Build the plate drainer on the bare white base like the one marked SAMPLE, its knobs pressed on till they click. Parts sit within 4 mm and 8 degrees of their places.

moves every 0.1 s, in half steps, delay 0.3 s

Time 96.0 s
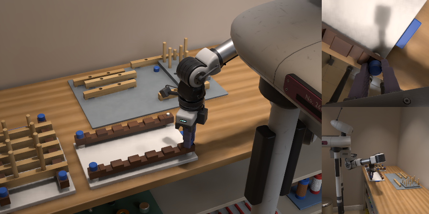C535 R527700495500600500538500593022e605617533

R499498503500500500497
R499498503500500500496
hold
R501500502
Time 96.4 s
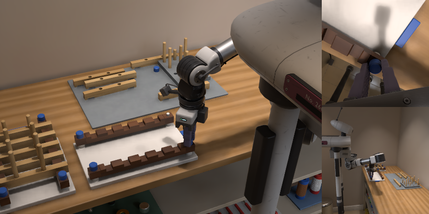C535 R527699495500600500538500593022e605616533

R501500502502500499512
hold
hold
R501500502500500500500
hold
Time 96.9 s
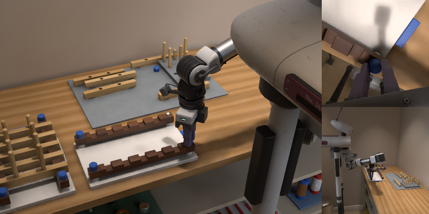C535 R527699495500600500537500593021e605616533

hold
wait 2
R500488500
R500474500
R500464500e512506500
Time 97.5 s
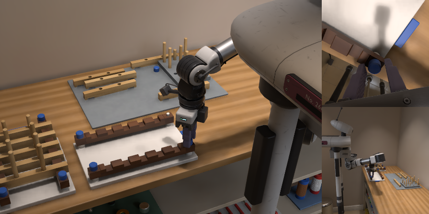C535 R527699495500600500537500593033e605616533

R499462498e512524507
R500474500e509522506
hold
hold
